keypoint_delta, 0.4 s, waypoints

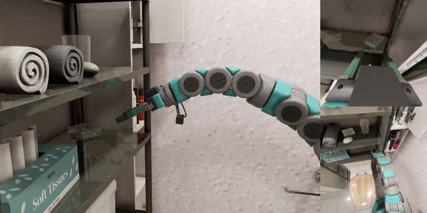R -112 221 866, -88 45 15, 18 3 98, 60. Camera 1224, 0 21 98, 100 1 0

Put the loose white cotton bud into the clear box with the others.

R512498497501501502501500502
